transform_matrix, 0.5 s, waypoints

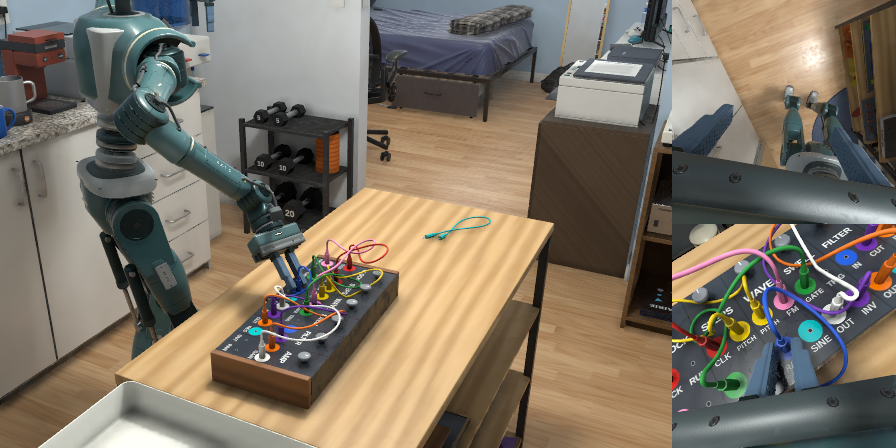R 147 -671 876, 11 -70 -71, -99 -15 -1, 17. L 331 252 1266, 0 0 -100, 0 -100 0, 110. Base. Camera -488 -1887 1621, 47 78 -41, 86 -51 1
right matrix: 0.104 -0.988 0.113 0.147 -0.698 -0.153 -0.699 -0.671 0.708 -0.007 -0.706 0.876; gripper: 0.017
left matrix: 1.000 0.001 0.001 0.331 0.001 -1.000 0.000 0.252 0.001 0.000 -1.000 1.266; gripper: 0.110
base: 0.000 0.000 0.000

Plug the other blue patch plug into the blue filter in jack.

right matrix: 0.105 -0.988 0.110 0.139 -0.701 -0.152 -0.697 -0.631 0.706 -0.004 -0.708 0.944; gripper: 0.022
